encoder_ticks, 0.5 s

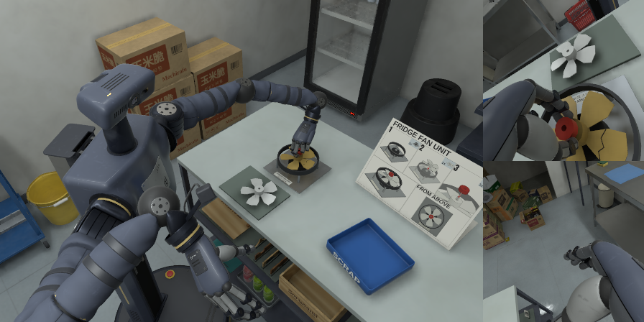R joints 149 68 -105 126 -100 97 -39, 469 -304 1320, 67 35 -66, 33 -93 -16, 96, tips 15 -12 123, 21 106 124, 4 106 125, -13 107 122, -28 104 102. L joints 80 59 -102 41 130 -97 -133, 478 520 906, 0 1 -100, 37 93 1, 25, tips 15 -25 124, 24 -64 126, 7 -67 125, -10 -40 66, -21 -39 59. Torso joints 726. Base. Camera 551 -647 1961, -19 70 -69, 97 23 -4
3740,2825,850,3486,910,3146,1608,96,15,-12,123,21,106,124,4,106,125,-13,107,122,-28,104,102,2961,2714,883,2516,3523,940,539,25,15,-25,124,24,-64,126,7,-67,125,-10,-40,66,-21,-39,59,726,0,0,2048

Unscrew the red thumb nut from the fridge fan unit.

3738,2825,849,3487,909,3145,1609,96,15,-12,123,21,106,124,4,106,125,-13,107,122,-28,104,102,2983,2950,863,2851,3589,1390,1117,8,17,-40,121,23,-56,123,6,-59,122,-10,-40,61,-20,-40,54,727,0,0,2048
